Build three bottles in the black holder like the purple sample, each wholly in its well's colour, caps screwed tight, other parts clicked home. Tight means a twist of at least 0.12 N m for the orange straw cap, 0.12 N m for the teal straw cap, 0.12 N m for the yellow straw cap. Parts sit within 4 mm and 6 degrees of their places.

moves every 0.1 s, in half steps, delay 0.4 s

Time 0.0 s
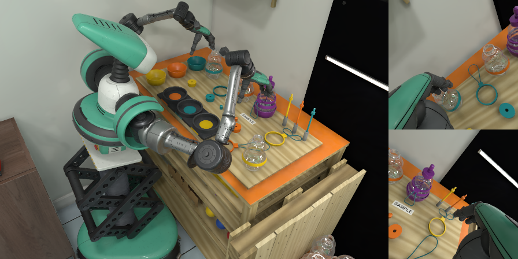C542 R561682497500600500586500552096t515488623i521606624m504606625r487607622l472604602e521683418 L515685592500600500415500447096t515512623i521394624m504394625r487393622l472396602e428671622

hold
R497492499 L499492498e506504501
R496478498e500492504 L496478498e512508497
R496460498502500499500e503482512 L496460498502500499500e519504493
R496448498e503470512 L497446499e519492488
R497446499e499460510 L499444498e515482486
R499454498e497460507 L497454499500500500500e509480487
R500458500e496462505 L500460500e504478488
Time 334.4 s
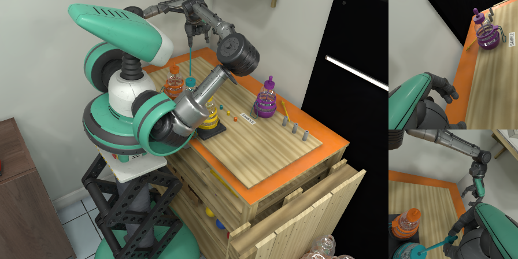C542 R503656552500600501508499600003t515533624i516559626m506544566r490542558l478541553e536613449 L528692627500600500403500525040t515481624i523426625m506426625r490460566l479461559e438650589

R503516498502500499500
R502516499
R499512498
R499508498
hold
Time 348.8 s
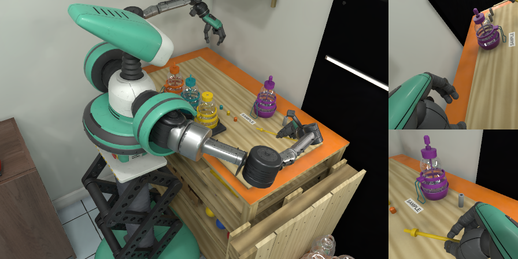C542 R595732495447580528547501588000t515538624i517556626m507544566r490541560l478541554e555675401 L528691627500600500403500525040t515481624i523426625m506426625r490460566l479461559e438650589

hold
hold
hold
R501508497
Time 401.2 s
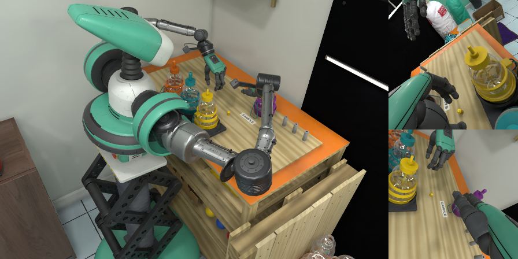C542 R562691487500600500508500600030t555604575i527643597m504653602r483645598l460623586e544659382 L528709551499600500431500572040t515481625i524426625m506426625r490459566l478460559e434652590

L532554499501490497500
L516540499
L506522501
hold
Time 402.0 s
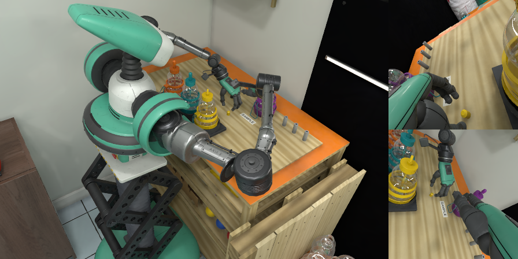C542 R562691487500600500508500600030t555604575i527643597m504653602r483645598l460623586e544659382 L547734550500600500418500557040t515481625i524426625m506426625r490460566l479461560e452659586

L500528500
L500536500t500495500i500504500m501505500
L500532500t500495500i500504500m501505500
L499524498t500496500i500504500m500505500
L499518498t500495500i500504500m500505500
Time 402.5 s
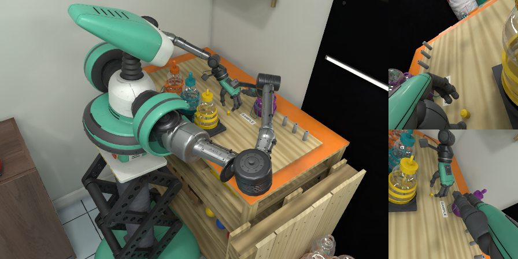C542 R562691487500600500508500600030t555604575i527643597m504653602r483645598l460623586e544659382 L547735550500600500418500557038t515480625i524427625m506427625r490460566l479461560e452660586

Lt500495500i500504500m500505500
Lt500495500i500504500m500505500
L500500500t499495500i500504500m500505500
Lt499495500i500504500m500505500
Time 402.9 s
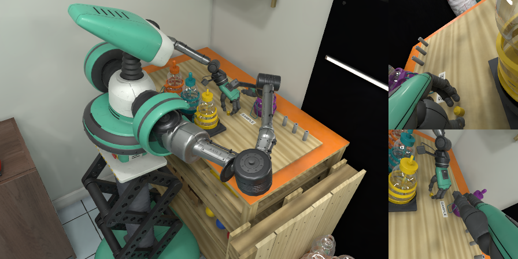C542 R562691487500600500508500600030t555604575i527643597m504653602r483645598l460623586e544659382 L547741550500600500418500557024t515473625i524432625m507434625r490460566l479461560e453663586

Lt499500500i500504501m500501500
Lt500500499i500504500
Li500506500
Li500506500
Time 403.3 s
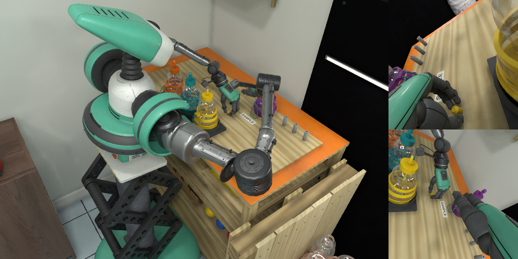C542 R562691487500600500508500600030t555604575i527643597m504653602r483645598l460623586e544659382 L547742550500600500418500557014t516467625i524437625m506439625r490460566l479461560e453664586

Li499506500
Lt501495499i499501499m500503499l500500499
Lt501490498i499502498m500505498r500500498l500500498
Lt502487497i499503498m499505498r500500497l501500497
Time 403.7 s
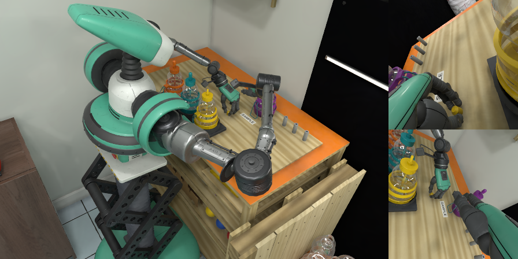C542 R562691487500600500508500600030t555604575i527643597m504653602r483645598l460623586e544659382 L547743550500600500418500557011t515467624i524443626m507440626r490460566l479461560e453664586

Lt501491497
L498488501r500500497l501499497e500486500
L498470501t500493498r500500497
L496444498l500500498
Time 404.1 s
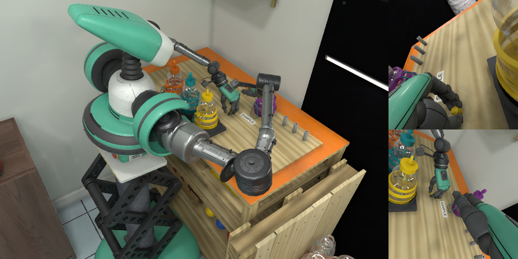C542 R562691487500600500508500600030t555604575i527643597m504653602r483645598l460623586e544659382 L547743550500600500418500557009t515467624i524445626m507441625r490460565l479461559e453664586

L489422490r499500497l500500498
L479406482
L467398471r500499497l500499498e465444505
L458394463t501491497i499504498e461438501
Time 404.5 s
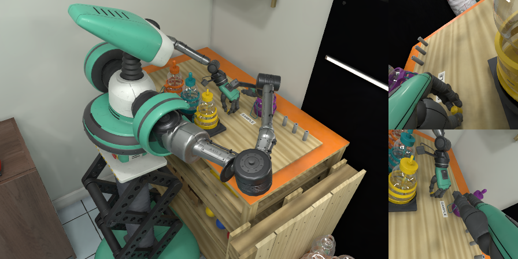C542 R562691487500600500508500600030t555604575i527643597m504653602r483645598l460623586e544659382 L547740550500600500418500557008t515466624i524444626m506441625r491460561l480460555e453662586

L449396456t501490497i499505498m500505498r500499498l500499499
L445400454t501488496m500506497r499499499l500499499
L443402451499500503500
L443402451r500499499l500499499e460452492
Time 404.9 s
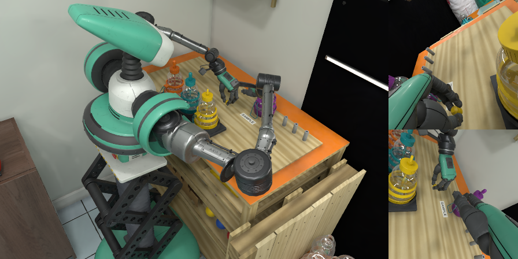C542 R562691487500600500508500600030t555604575i527643597m504653602r483645598l460623586e544659382 L544725548501600500418500557008t515466624i524445625m506441625r490460559l479460553e447653587

L445402450t500489497r500499499
L446416451
L446436451
L455470462
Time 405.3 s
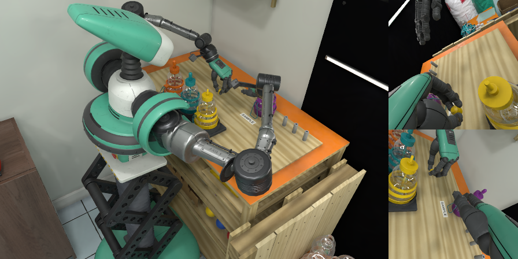C542 R562691487500600500508500600030t555604575i527643597m504653602r483645598l460623586e544659382 L533702538501600500418501557007t515465624i524445625m506442625r490458557l478459552e438643587

L475504478
L493520493
Lt500493498i499504499m500504499r500499500
L500504500
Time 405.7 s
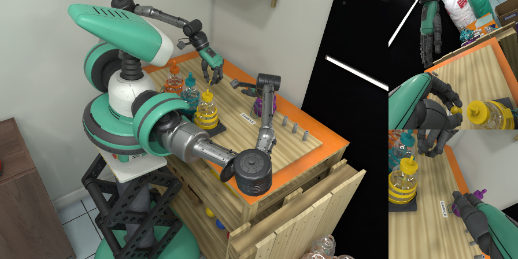C542 R562691486500600500508500600030t555604575i527643597m504653602r483645598l460623586e544659382 L523686529501600500418500557007t515465624i524445625m506442625r490458556l478458551e431636586

Lm500504498
hold
L500500500
hold
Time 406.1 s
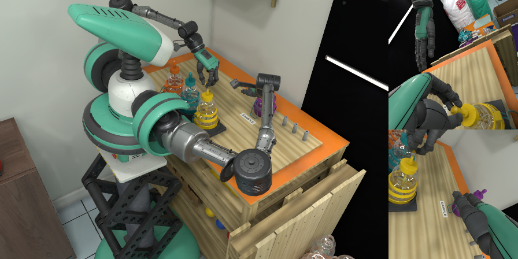C542 R562691487500600500508500600030t555604575i527643597m504653602r483645598l460623586e544659382 L518687525500600500418500557007t515465624i524445625m506441625r490457556l478458551e429636586

hold
L501502502
hold
hold
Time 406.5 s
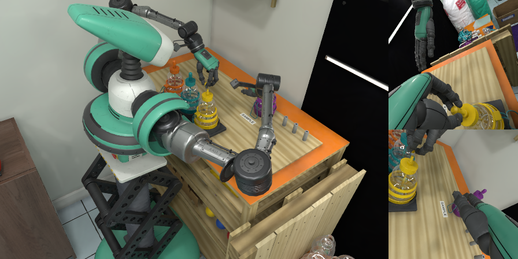C542 R562691487500600500508500600030t555604575i527643597m504653602r483645598l460623586e544659382 L518687525500600500418500557008t515466624i524445625m506441625r490457556l478458551e429636586

hold
L500502500
L502506499
L503508498
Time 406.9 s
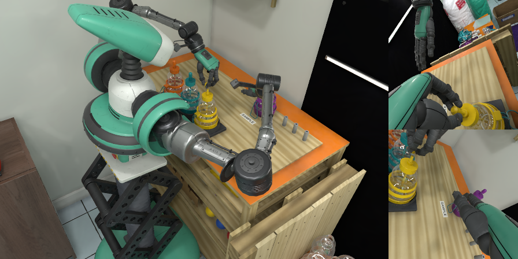C542 R562691487500600500508500600030t555604575i527643597m504653602r483645598l460623586e544659382 L518687525500600500418500557008t515466624i524445625m506441625r490457556l478458551e429636586

L506510498
L507510500e505494497
L506510501
L503510501
L500512500
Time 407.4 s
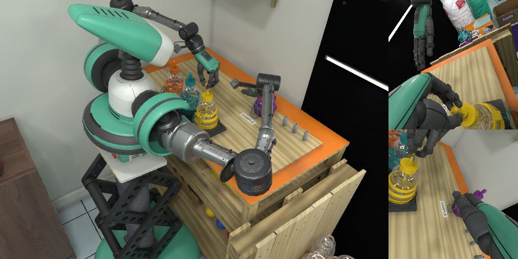C542 R562691487500600500508500600030t555604575i527643597m504653602r483645598l460623586e544659382 L519688525500600500418500557008t515466624i524445625m506441625r490457556l478458551e430637586

L497512499
L497512499
hold
L500504500
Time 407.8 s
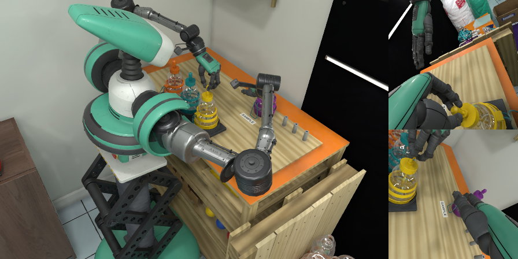C542 R562691487500600500508500600030t555604575i527643597m504653602r483645598l460623586e544659382 L520691525500600500418500557008t514466624i524445625m506441625r490457556l478458551e431636586

hold
Lt501491497i498505498m500505498
Lt501489497
Lt501492498i499504499m500504499
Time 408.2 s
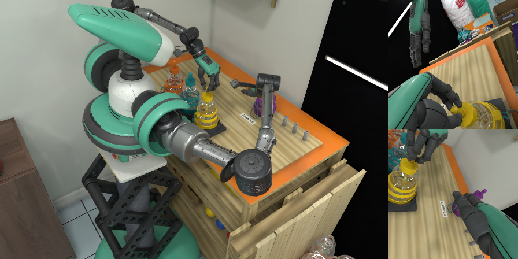C542 R562691487500600500508500600030t555604575i527643597m504653602r483645598l460623586e544659382 L520692525500600500418500557007t514466624i524445625m506441625r490457556l478458551e431637586

L498500501t500498500i500501500m500501500
R498500504502502499500 Lt500501500i501500500m500499500
R492502521504508500500 L500500500t500501500i500499500m500499500
R484504543509518499500 Lt500502500i500498500m500498500
R475506570515528498500 Lt500502500i500497500m500497500
R467508590520534494500e528484544 L498496501t500506500i500491500m500494500r500501502l500501501
R460508598522538493500e537478562 L498484501t501505500i500491500r500502503l500502504
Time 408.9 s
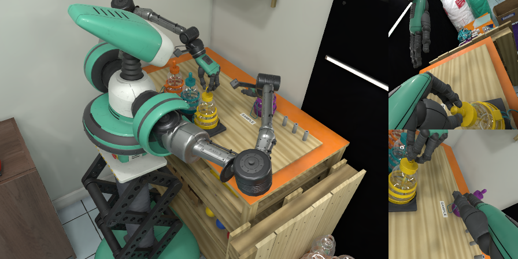C542 R562691487500600501508499600030t555604575i527643597m504653602r483645598l460623586e544659382 L519692525500600500418500557009t514467624i524444626m506440625r490457556l478458551e431637586

R459508599524538492500e541476576 L498470504t501503500r500503504l501503504
R455510597522540491500 L490460514r500501506l501501505
R452508596521540489500 L479454530
R444508594520540487500 L463460554500498500500r500500504l500500503
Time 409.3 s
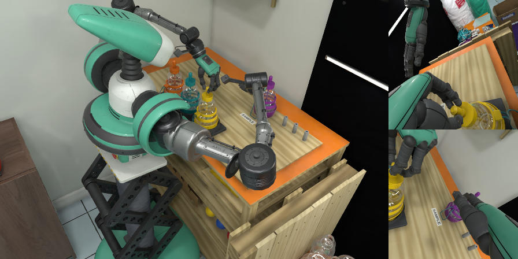C542 R558693499503600509526491596030t555604575i527643597m504653602r483645598l460623586e548658388 L520692525500600500418500557016t514470624i524440626m506437625r490457557l478458551e431637586

R434510586519538486500 L449466572
R416510562519538486500e507492661 L441476582r500500502l500500502
R406518535518538484500e491494659 L440486581r500500501
R419534511515536483500e482506641 L447500569
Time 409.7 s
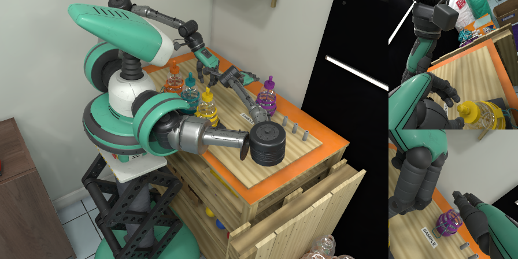C542 R550694519513597521549475583030t555604575i527643597m504653602r483645598l460623586e557654407 L518685527500600500418500557024t515473624i524434626m506434625r490459563l479461557e427636586

R444548497510530486500e477522614 L457514555
R472548496506518491500e483526570 L475526535
R492536498502508496500e493518530 L491526515
R499520498 L499516503
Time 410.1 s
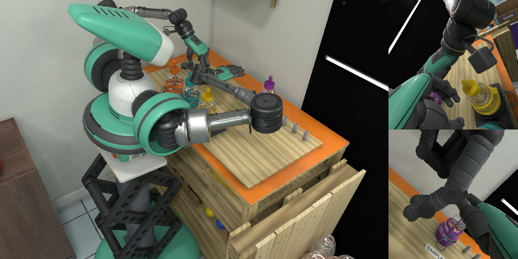C542 R535697533529591528566460563030t555604575i527643597m504653602r483645598l460623586e559652438 L507680543500600499417501556024t515473624i524433626m506434625r490460566l478461559e411645588

R501508497
hold
hold
hold
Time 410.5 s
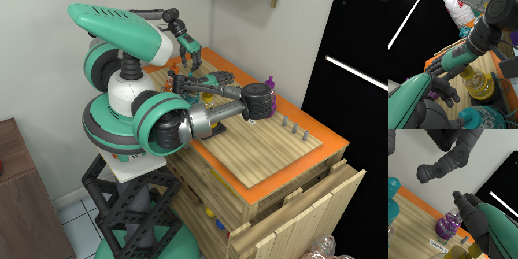C542 R528705533540587529571451551030t555604575i527643597m504653602r483645598l460623586e556656454 L500684551500600499417500556024t515473624i524433626m506434625r490460566l478461560e403651588

hold
R500508500
R500518500
R500528500
R503530501
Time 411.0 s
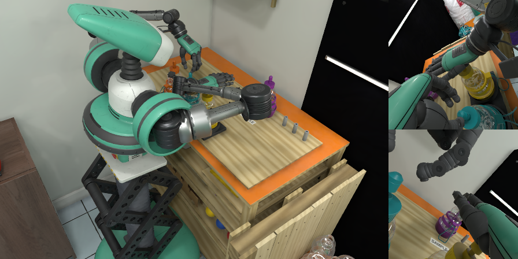C542 R528706533540587528571451551030t555604575i527643597m504653602r483645598l460623586e556657455 L500685551500600500417500556024t515473624i524433626m506434625r490460566l478461560e403651588

R503528501
R502526499
R502526499
hold
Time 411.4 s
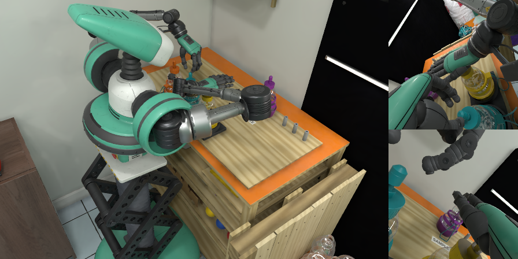C542 R528709533540587528571451551030t555604575i527643597m504653602r483645598l460623586e556659455 L500685551500600500417500556024t515473624i524433626m506434625r490460566l478461560e403651588

hold
R506518501 L502476503500498500500
R506512501 L504456510500494500500
R504500500e498492504 L518458540500490500500
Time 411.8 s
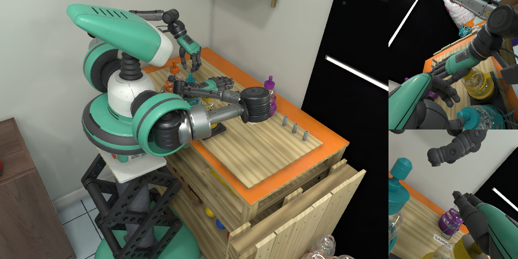C542 R527711533539588528571452551030t555604575i527643597m504653602r483645598l460623586e556660455 L500685551500600500417500556024t515473624i524433626m506434625r490460566l478461560e403651588

R502484503e498484501 L533478576500486500500e513486499
R491464515503492498500e497478502 L539496600500484500500
R476446529503480498500e498472497 L541502607500484500500
R458444545502468499500e493470504 L538506606500486500500
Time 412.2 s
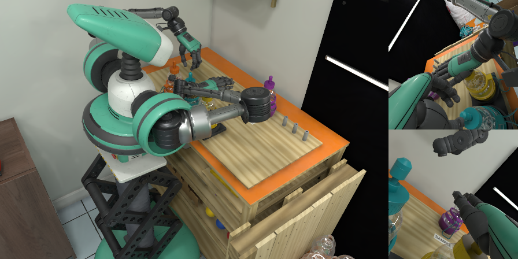C542 R528711533538588527572453552030t555604575i527643597m504653602r483645598l460623586e556660455 L500681551500600500416500555024t515473624i524433626m506434625r490460566l478461560e403650587

R444444561502460499500e492468510 L540504605502486499500
R437452573502456499500e488476519 L541508607502484499500
R435458576502454499500e490480518 L542506608502484499500
R433480578501452502500e487496525 L542508608502486499500
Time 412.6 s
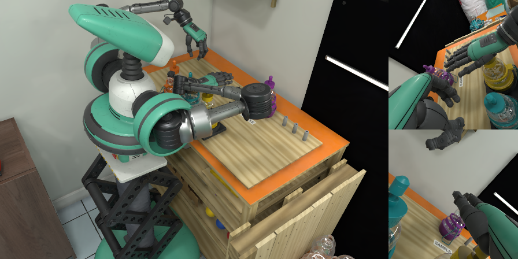C542 R526705536537588530568452555030t555604575i527643597m504653602r483645598l460623586e556656455 L508679569500600499411500546024t515473624i524433626m506434625r490460566l478461560e406648588

R436502575501454502500e492510524 L542508604502486499500
R452534556501458502500e498528515 L538506594502486499500
R472556534503464501500e506534501 L532502581502488499500
R490560514501476502500 L525504558502492499500
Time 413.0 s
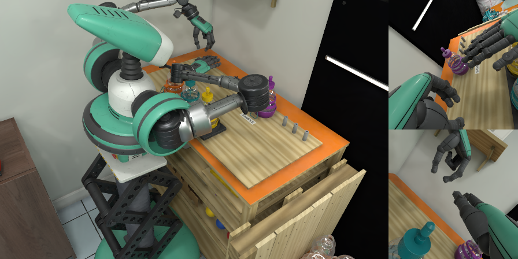C542 R513695550528587540549452573030t555604575i527643597m504653602r483645598l460623586e553651459 L515679591500600499407500536024t515473624i524433626m506434625r490460566l478461560e414646589

R498544504 L517502539502494499500
R500522500 L507500519
L502500506
R499500498
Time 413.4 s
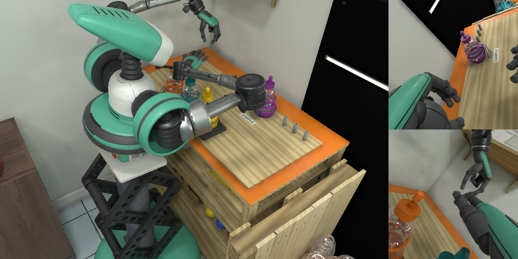C542 R503700562515588546526452584030t555604575i527643597m504653602r483645598l460623586e552654462 L523681610500600499404500528024t515473624i524433626m506434625r490460566l478461560e424645589

hold
hold
hold
hold
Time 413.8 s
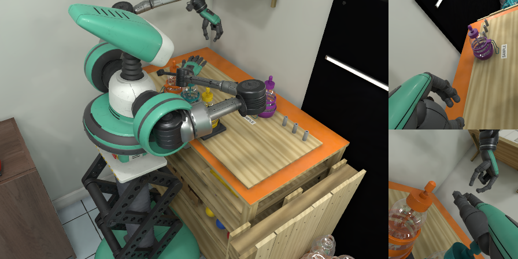C542 R503706563512588547522452585030t555604575i527643597m504653602r483645598l460623586e553658462 L525681616500600500403500525024t515473624i524433626m506434625r490460566l478461560e428645589

hold
L497498499
hold
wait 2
R498510501
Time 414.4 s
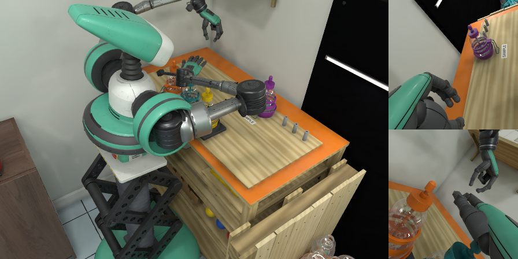C542 R503706563512588547522452585030t555604575i527643597m504653602r483645598l460623586e553658462 L525681615500600500403500525024t515473624i524433626m506434625r490460566l478461560e428645589

R497520502
R498530504
R499532503
R501528502
R502526499500498500500e500510500
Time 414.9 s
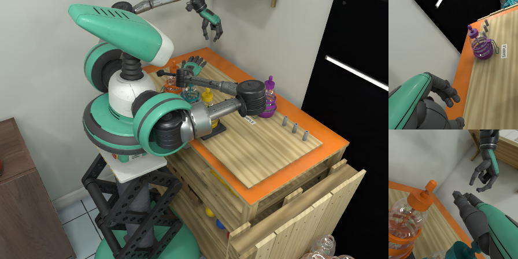C542 R502707563512588547522452585030t555604575i527643597m504653602r483645598l460623586e553658462 L525681615500600500403500525024t515473624i524433626m506434625r490460566l478461560e428645589

R502526499
R503524501
hold
hold
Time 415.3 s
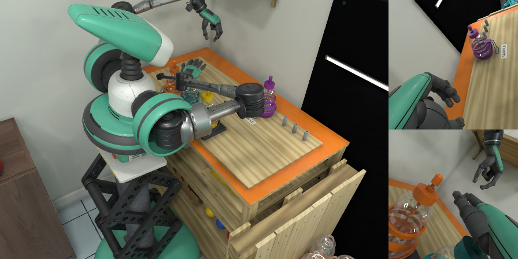C542 R502711563512588547522452585030t555604575i527643597m504653602r483645598l460623586e552662463 L525681615501600500403500525024t515473624i524433626m506434625r490460566l478461560e428645589

hold
R502504503
R502484503
R502458503e504480491
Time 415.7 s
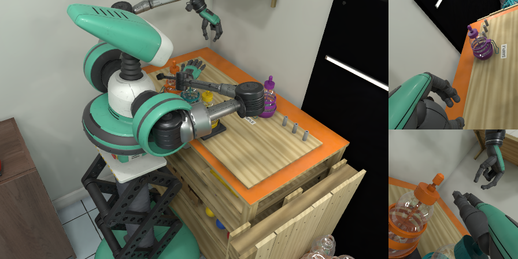C542 R502711563512588546521453586030t555604575i527643597m504653602r483645598l460623586e552660463 L525681615501600500403500525024t515473624i524433626m506434625r490460566l478461560e428645589

R497434507504496500500e503460489
R483418518503492501500e492452503
R469418534502490499500e485456517
R450442555502488499500e470470542
R437476573500488500500e454492566 L501500502
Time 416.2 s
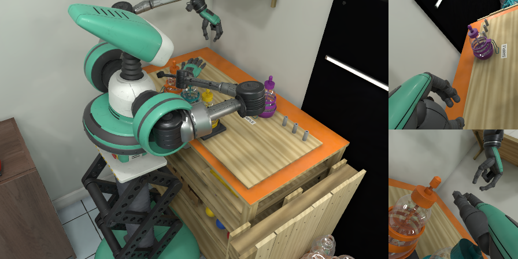C542 R502709563512588545522453586030t555604575i527643597m504653602r483645598l460623586e552659463 L525681615500600500403500525024t515473624i524433626m506434625r490460566l478461560e428645589

R431512579501488502500e448514575
R436532575501488502500e454542566
R448550561502488499500e465574553
R464554544503490501500e472592539
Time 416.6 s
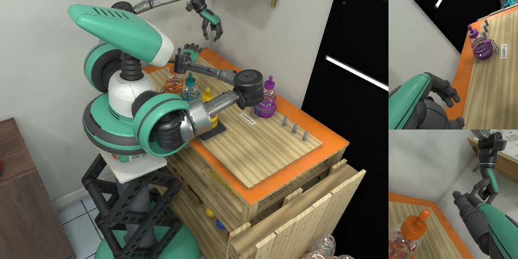C542 R498694568510588547517452586030t555604575i527643597m504653602r483645598l460623586e549650466 L525681615500600500403500525024t515473624i524433626m506434625r490460566l478461560e428645589

R480552524e484586520
R492540510e493570504
R498520501e497540499
Re499516498
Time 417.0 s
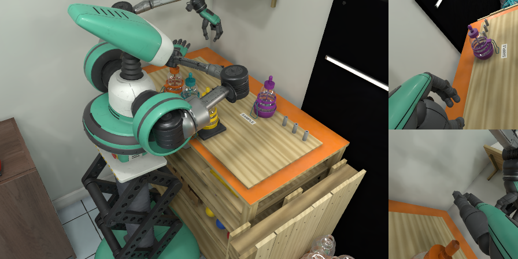C542 R484698585505588548508452587030t555604575i527643597m504653602r483645598l460623586e540657480 L525681616501600500403500525024t515473624i524433626m506434625r490460566l478461560e428645589

hold
hold
hold
R500512500e498516501
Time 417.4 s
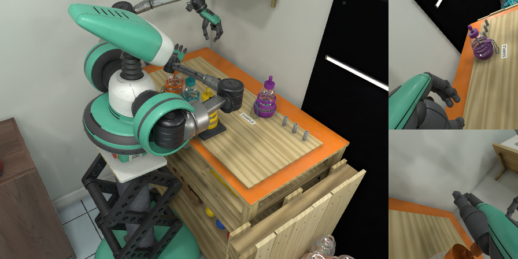C542 R481706588503587548507452587030t555604575i527643597m504653602r483645598l460623586e538671482 L525681615500600500403500525024t515473624i524433626m506434625r490460566l478461560e428645589

R498522501e497530499
R498530501e493546497
R501528502e492550495
R501528502e495546492
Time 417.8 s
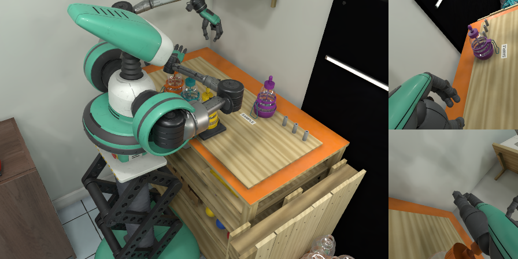C542 R481706588503587549507451587030t555604575i527643597m504653602r483645598l460623586e538671482 L525681615500600500403500525024t515473624i524433626m506434625r490460566l478461560e428645589

R503528501e494536494
Re495526496
R503526505
hold
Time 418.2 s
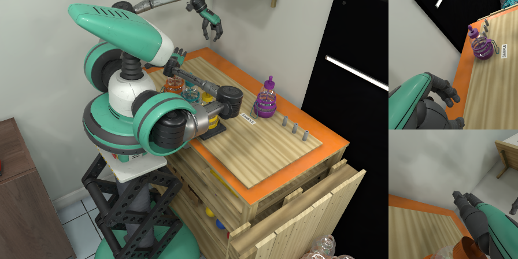C542 R481710588503587549507451587030t555604575i527643597m504653602r483645598l460623586e537678481 L525681615500600500403500525024t515473624i524433626m506434625r490460566l478461560e428645589

hold
R504524502
R504514502
R505496504
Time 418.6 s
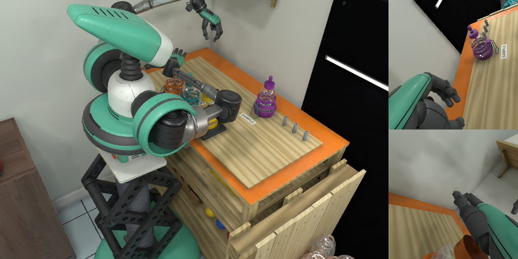C542 R481711588504588548506452588030t555604575i527643597m504653602r483645598l460623586e536682481 L525681615501600500403500525024t515473624i524433626m506434625r490460566l478461560e428645589

R505472504
R504446500
R510422489e517458494
R519410474e530438484
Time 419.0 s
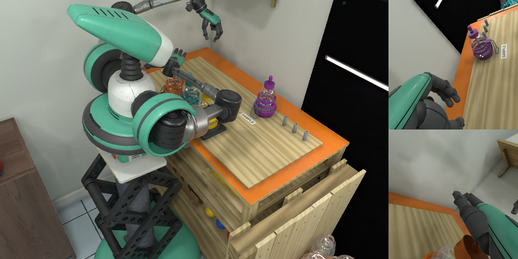C542 R481711588504588547506453588030t555604575i527643597m504653602r483645598l460623586e536681481 L525681615500600500403500525024t515473624i524433626m506434625r490460566l478461560e428645589

R536416456e543440466
R553438438e555462442
R562466430e557484429
R559486432e550496429
